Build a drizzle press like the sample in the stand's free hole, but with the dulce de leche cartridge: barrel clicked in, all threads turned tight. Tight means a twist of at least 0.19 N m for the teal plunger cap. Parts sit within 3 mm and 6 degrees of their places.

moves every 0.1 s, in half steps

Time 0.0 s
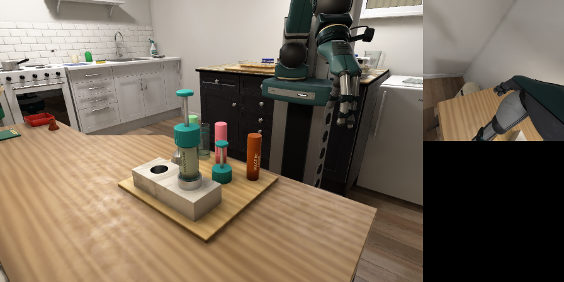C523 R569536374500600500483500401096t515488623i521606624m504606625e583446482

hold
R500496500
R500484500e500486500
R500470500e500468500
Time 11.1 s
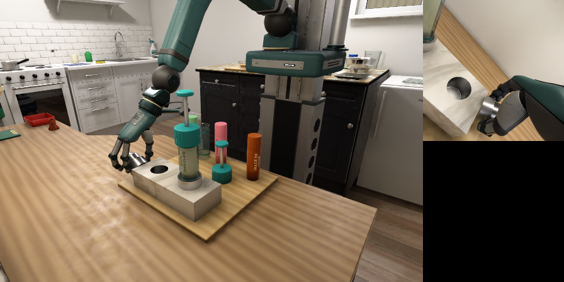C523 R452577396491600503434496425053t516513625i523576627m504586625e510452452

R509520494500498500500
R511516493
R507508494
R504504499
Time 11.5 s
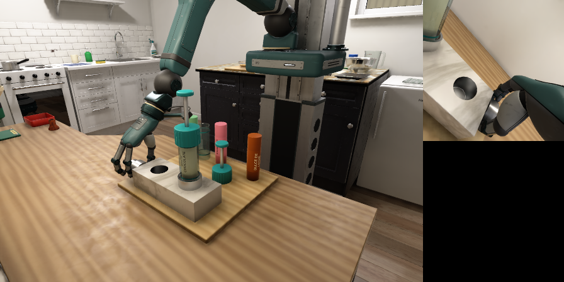C523 R454579395491600503435496424052t515513624i522575627m504586625e510454451

R497500503
R493490506500502500500
R493470506
R497448503498502501500
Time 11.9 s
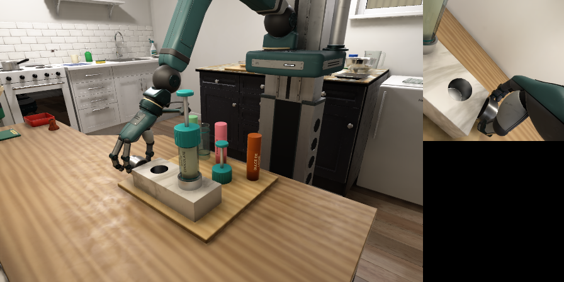C523 R453575396491600502434496425052t516513625i523575627m504586625e510452452

R507436496488512495500
R517436487477526490500
R524462483467536484500
R528488480459542480500
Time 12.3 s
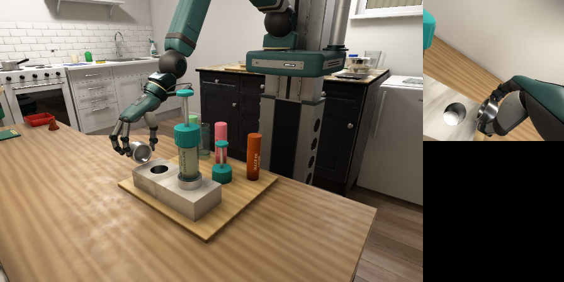C523 R456564393497599487422490439052t516513625i523575627m504586625e515443455

R529500478454542477500
R531502477454542477500
R532502479454540475500
R532502479451538474500
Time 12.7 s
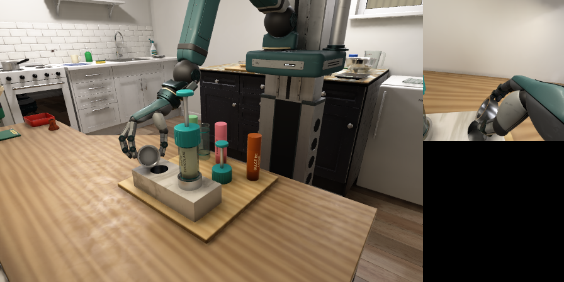C523 R464564386505586450404491475052t516513625i523575627m504586625e516444452

R529502478453534473500
R528504480460528476500
R521502486468522480500
R516502489475516484500
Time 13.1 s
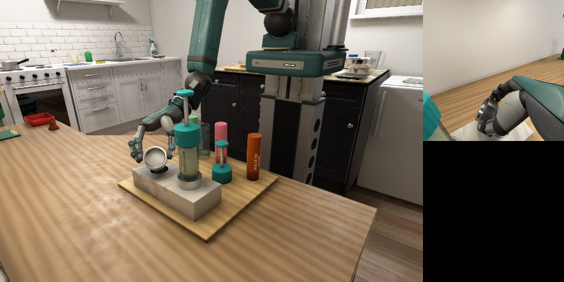C523 R469564381506567426400503495052t516513625i523575627m504586625e517448449

R509502494487508491500
R503500497
hold
hold
R499508511492506500500
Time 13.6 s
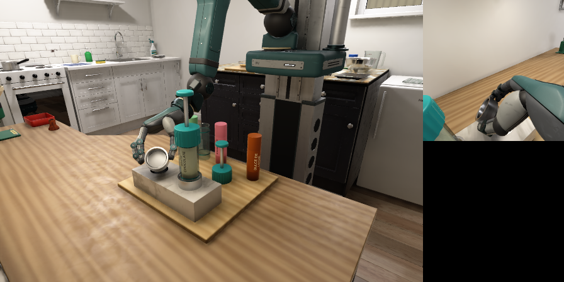C523 R470564381506565424400506497052t516513625i523575627m504586625e517449448

R499518521483510498500
R498522523481510499500
R499518519487508499500
R499508513511498501500
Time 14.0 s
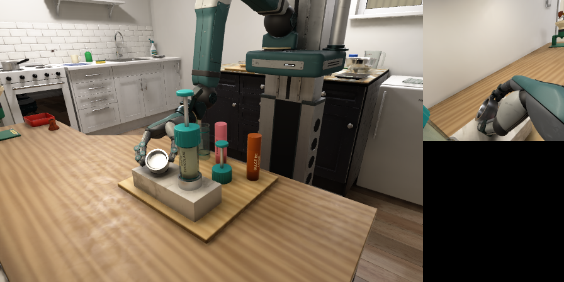C523 R470568385501555417400506503052t516513625i523575627m504586625e514455447

R498498507535486505500
R497490505544476509500
R497488505546472510500
R497488505544470511500
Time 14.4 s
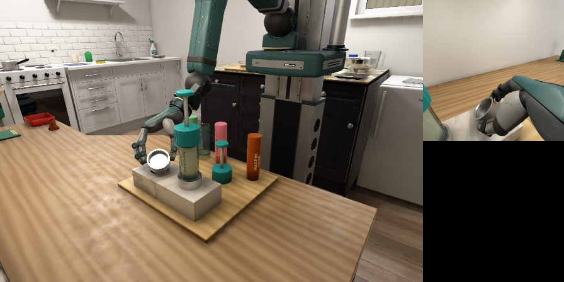C523 R469567387508577437401502489052t516513625i523575627m504586625e516447450

R495490505542466511500
R493490504541464514500
R493490504538462517500
R489488507531466516500
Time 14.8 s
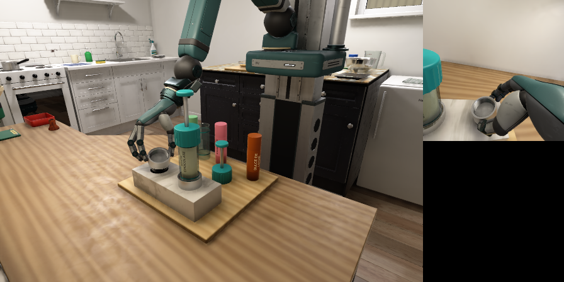C523 R468566389512594467407499463052t517513624i522575627m504586625e518442452

R490488509522474513500
R500492500504496501500
R511498487487514491500
R511500489488514493500
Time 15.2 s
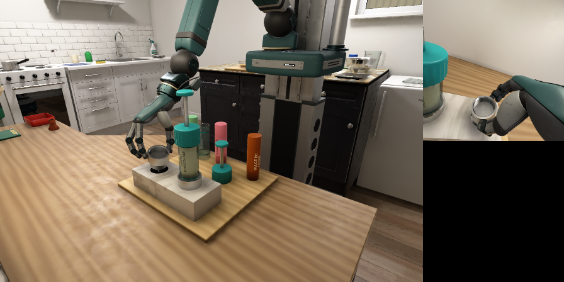C523 R468564389511596474410499456051t517514624i522574627m504586625e519441452

R505500496
hold
hold
R497502503493502504500
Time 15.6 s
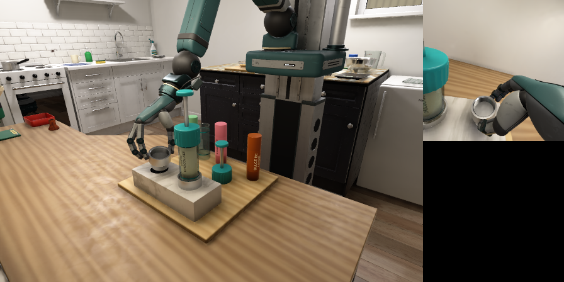C523 R469564388512595470409499460051t516514624i522574627m504586625e519441452

R494508508488504509500
R495516505491502506500
R499522502
R499524498503496503500
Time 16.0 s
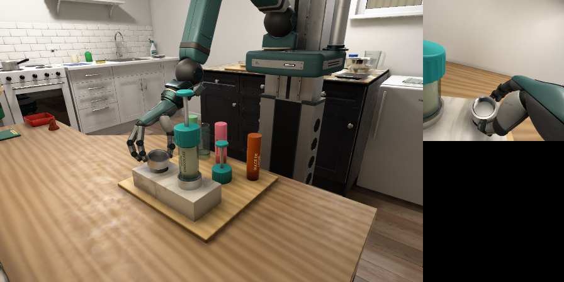C523 R468568389508593464408493461051t516514624i522574627m504586625e517444451

R499522498505492505500
R500514500
R500506500
hold
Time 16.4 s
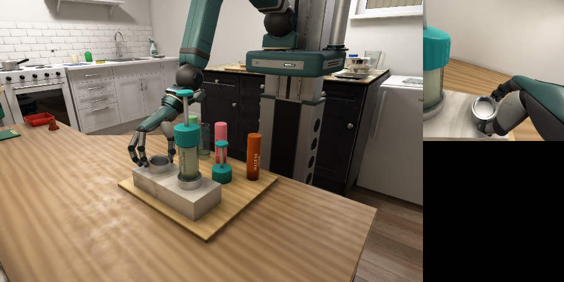C523 R468571389507594467410492458051t516513624i522574627m504586625e516446450

hold
hold
Rt501509500i500494500m500501500
Rt500498502i500508501m501506501
Rt499484501i501520500m501513501
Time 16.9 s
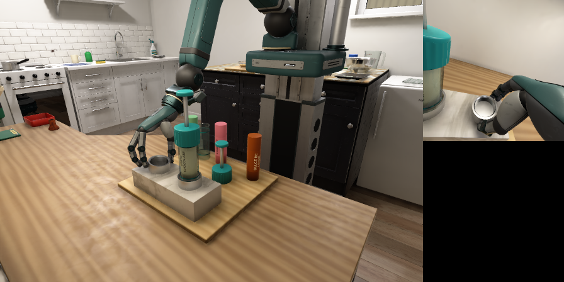C523 R468571389507594467410492458056t516512626i522578628m505589626e516446450

Rt499476498i502529496m502517500
Rt499478497i501524496m502515499
hold
hold
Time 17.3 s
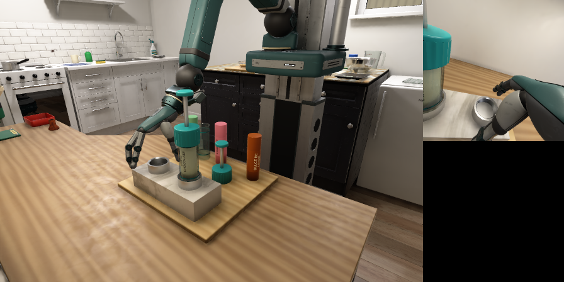C523 R468571389507594467410492458096t515488623i524606624m507606625e516446450

Rm500501500
hold
R500496500t500505501i500495501m500494500
R500474500t500512501i500488501m500488500
R504452505502498499500t500514501i500486501m500488500
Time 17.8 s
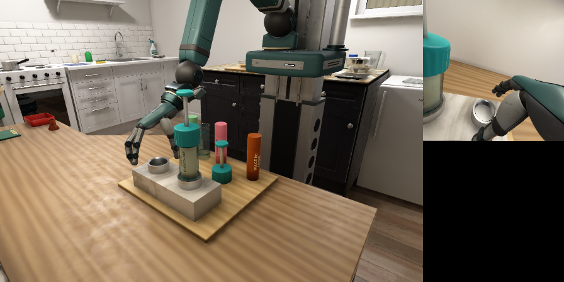C523 R468567389507594467410492458087t515496624i523597626m507598625e517444451

R520446528507494502500t500513500i500488500m500488500
R536450550514488505500t500512500i500489500m500488500
R548460564516484506500t500506500i500496500m500489500
R554470568519482507500t500506500i500496500m500495500
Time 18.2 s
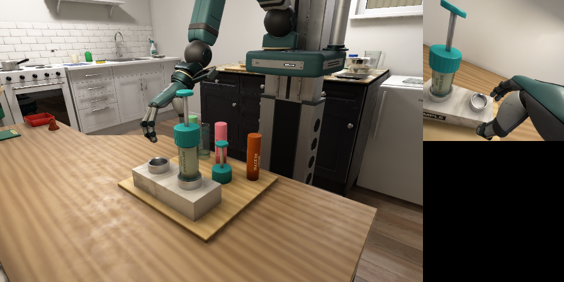C523 R476557400505597477414493449062t515508624i523586626m507585625e523432458

R554476570519482507500t500504500
R555476572519480507500t501516499i500492500m500495499
R555476572520480505500t500504500i500498500m500497500
R554480570520482505500t501515498i500492499m500491498
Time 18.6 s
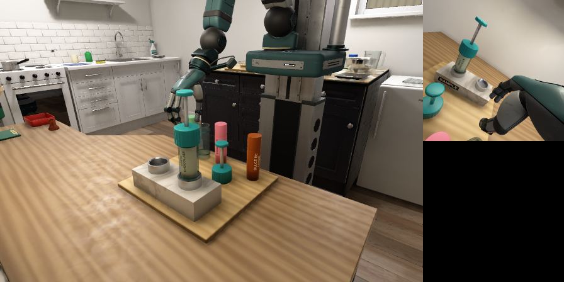C523 R488552417502600491423496436048t516518624i523581626m507581625e530421466

R548486564516482504500t499493501i500502500m500502501
R541492553513486503500
R526508534509490502500t499490501m500505501
R513522517506494500500
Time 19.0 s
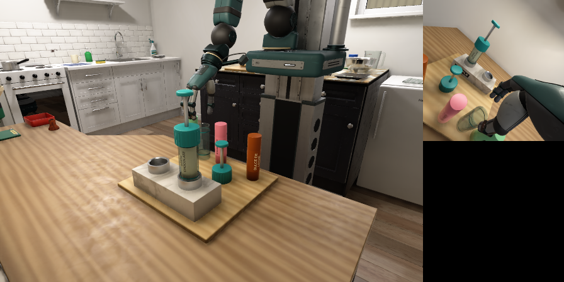C523 R495551427500600499429499430055t515513625i523582626m507583626e534416471

R504520507
hold
hold
hold
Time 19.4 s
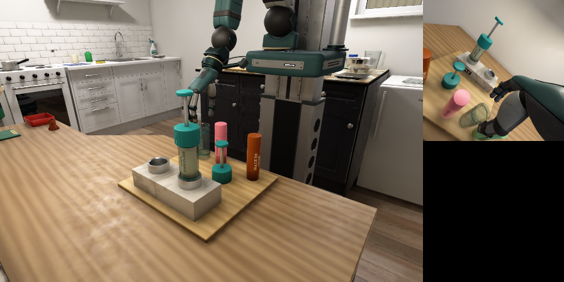C523 R496554428500600501430501429056t515511625i523583626m507583625e533417470

R501516498498500501500
R501534498
R501538498
R499534498
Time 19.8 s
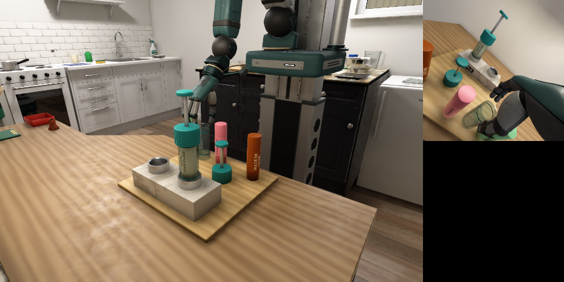C523 R496560427500600500430500429056t515511625i523583626m507583625e529421466

R500528500
R501522502
R500512500
hold
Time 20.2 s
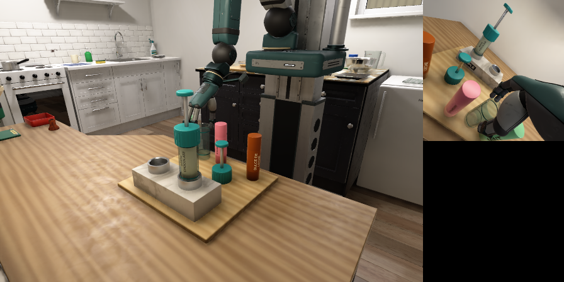C523 R496564427500600500430500429056t515511625i523583626m507583625e526425463

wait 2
Rt501506500i500495500m500495500
hold
Rm500495500
Rt500505500i500495500m500495500
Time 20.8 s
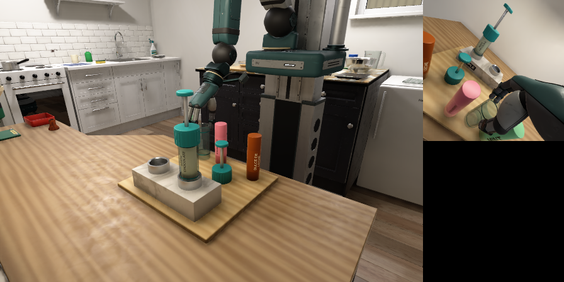C523 R496564427500600500430500429048t515516625i523579626m507579625e526425463

Rt500504500i500495500m500495500
Rt500504500i500495500m500495500
Rt500504500i500494500m500495500
Rt500500499i500494500m500499500
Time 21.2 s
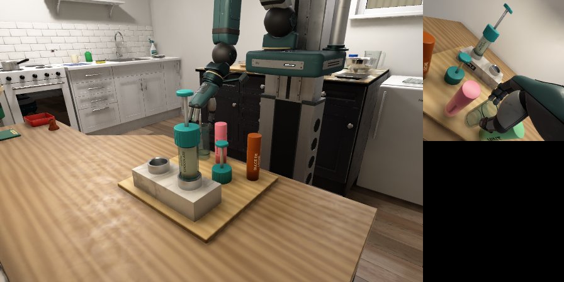C523 R496564427500600500430500429039t515519625i523573626m507574626e526425463

Rt500509498i500496499m500496499
Rt502527492i499489497m499489496
Rt504541485i498482494m499482493
Rt503533490i498485496m499485495
